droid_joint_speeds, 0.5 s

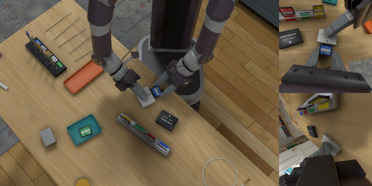R joints 21 57 59 57 94 49 -80, 459 -163 30, 40 65 -64, -33 -55 -76, 0. L joints -26 52 65 52 133 35 13, 425 -96 20, 30 -61 -73, -89 -46 3, 42. Torso joints 827. Camera 954 -171 1170, -41 -1 -91, -2 100 0

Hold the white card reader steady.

[0.00, 0.00, 0.00, 0.00, 0.00, 0.00, 0.00, 0.95, -0.02, 0.02, -0.03, -0.02, 0.00, -0.02, 0.03, 0.68, 0.000]
